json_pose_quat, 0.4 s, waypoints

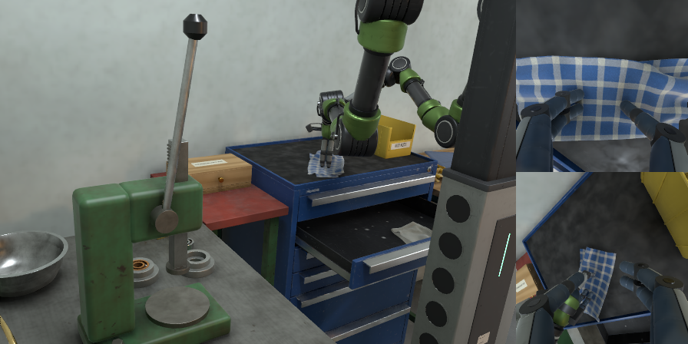R 583 -183 1122, 31 23 -92, -36 -87 -34, 50, tips 0 -34 145, 12 33 147, -12 33 147. L 548 -51 978, -1 1 -100, 72 -69 -2, 51, tips 0 35 145, 12 -33 147, -12 -34 147. Base. Camera -721 1038 1489, 80 -50 -33, -52 -85 6
{"right": {"position": [0.583, -0.183, 1.122], "rotation": [0.148, -0.958, 0.208, -0.131], "gripper": 0.050, "thumb": [0.000, -0.034, 0.145], "index": [0.012, 0.033, 0.147], "middle": [-0.012, 0.033, 0.147]}, "left": {"position": [0.548, -0.051, 0.978], "rotation": [0.007, -0.919, -0.394, 0.003], "gripper": 0.051, "thumb": [0.000, 0.035, 0.145], "index": [0.012, -0.033, 0.147], "middle": [-0.012, -0.034, 0.147]}, "base": [0.000, 0.000, 0.000]}

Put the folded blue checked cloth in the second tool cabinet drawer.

{"right": {"middle": [-0.012, 0.033, 0.146]}, "left": {"position": [0.548, -0.051, 0.976], "rotation": [0.006, -0.919, -0.394, 0.003], "gripper": 0.045, "thumb": [0.000, 0.030, 0.145], "index": [0.012, -0.028, 0.147], "middle": [-0.012, -0.029, 0.147]}}
